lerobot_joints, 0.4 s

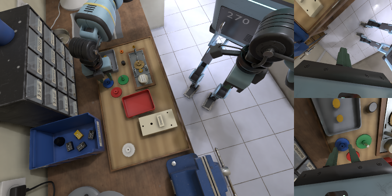R joints 118 44 -97 64 -86 86 -33, 620 -385 943, 1 0 -100, -79 61 -1, 33. L joints 129 23 -84 105 106 -98 -3, 426 55 1085, 0 0 -100, -100 -4 0, 0. Torso joints 426. Base. Camera 720 6 1532, -22 -28 -93, -61 79 -9
{"right_j1.pos": 117.5, "right_j2.pos": 43.8, "right_j3.pos": -97.5, "right_j4.pos": 63.9, "right_j5.pos": -85.8, "right_j6.pos": 85.5, "right_j7.pos": -32.6, "right_grip.pos": 30, "left_j1.pos": 129.4, "left_j2.pos": 22.7, "left_j3.pos": -84.0, "left_j4.pos": 104.9, "left_j5.pos": 106.1, "left_j6.pos": -97.8, "left_j7.pos": -3.5, "left_grip.pos": 0, "t1.pos": 426.4, "forward.pos": 0.0, "left.pos": 0.0, "turn_left.pos": 0.0}

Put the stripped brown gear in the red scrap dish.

{"right_j1.pos": 120.9, "right_j2.pos": 53.6, "right_j3.pos": -96.6, "right_j4.pos": 86.7, "right_j5.pos": -86.4, "right_j6.pos": 88.3, "right_j7.pos": -19.5, "right_grip.pos": 30, "left_j1.pos": 129.4, "left_j2.pos": 22.7, "left_j3.pos": -84.0, "left_j4.pos": 104.9, "left_j5.pos": 106.1, "left_j6.pos": -97.8, "left_j7.pos": -3.5, "left_grip.pos": 0, "t1.pos": 426.4, "forward.pos": -0.1, "left.pos": -0.1, "turn_left.pos": 0.0}
